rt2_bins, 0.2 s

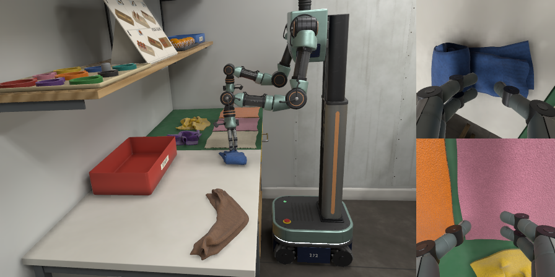R 483 -234 107, 0 0 -100, -1 100 0, 40, tips 0 -29 146, 12 28 147, -12 28 147. L 419 381 50, -7 28 -96, 24 -93 -28, 22, tips 0 20 146, 12 -19 147, -12 -19 147. Base. Camera 243 1912 630, 18 -93 -32, -98 -16 -7

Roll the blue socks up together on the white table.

0 128 128 128 128 128 128 175 128 128 128 128 128 128 128 128 128 127 129 141 111 123 128 210 128 128 128 128 128 128 128 128 128 128 128 128
